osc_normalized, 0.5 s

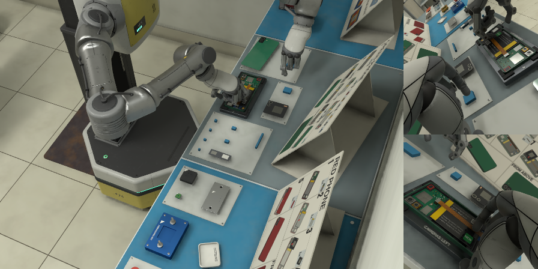R 535 -158 22, 0 12 -99, 99 15 2, 30, tips 14 19 122, 16 83 123, 7 47 80, -10 43 71. L 675 20 56, 0 0 -100, 0 100 0, 39, tips 13 -13 128, 16 -88 130, 7 -47 80, -11 -43 72. Camera 1024 -1226 1292, -31 55 -78, 91 42 -7

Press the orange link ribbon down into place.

[0.005, 0.003, 0.019, -0.001, 0.001, 0.011, 0.42, 0.000, 0.000, 0.000, 0.000, 0.000, 0.000, 0.000, 0.000, 0.000, 0.000, 0.000, 0.000, 0.000, 0.000, 0.000, 0.000, 0.000, 0.000, 0.25, 0.000, 0.000, 0.000, 0.000, 0.000, 0.000, 0.000, 0.000, 0.000, 0.000, 0.000, 0.000]
